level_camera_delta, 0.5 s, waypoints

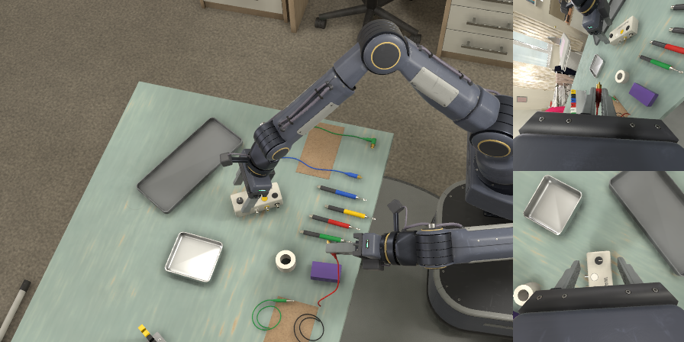R -194 1467 781, -42 90 -11, -26 0 97, 70. L 20 1362 581, -88 43 22, 47 86 18, 10. Camera 2313, -9 86 50, 99 11 0

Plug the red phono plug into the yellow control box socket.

R487546497500499500500 L500500500500500500490
